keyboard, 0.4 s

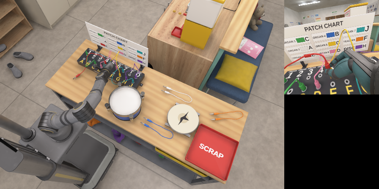R -260 1124 814, -48 59 65, 81 1 59, 1, tips 14 30 104, 14 49 106, 6 38 52. Base. Camera 1259, 0 89 45, 100 0 0

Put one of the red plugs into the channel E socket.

> d1 f22 i2 j1 x1 thumb -3 -14 8 index -3 12 8
